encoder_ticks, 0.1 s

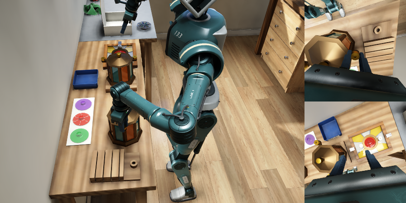R joints 87 90 -75 134 -99 84 51, 374 -356 269, 38 -5 -92, -12 -99 0, 60. L joints 74 71 -82 122 -98 86 -155, 372 297 149, 0 -1 -100, 43 90 -1, 24. Torso joints 493. Base. Camera 300 1080 1033, -5 -73 -69, -100 6 0
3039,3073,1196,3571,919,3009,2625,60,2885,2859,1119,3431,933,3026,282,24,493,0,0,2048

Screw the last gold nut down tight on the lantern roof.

3039,3072,1196,3571,919,3009,2625,60,2885,2857,1119,3428,933,3026,281,34,493,0,0,2048
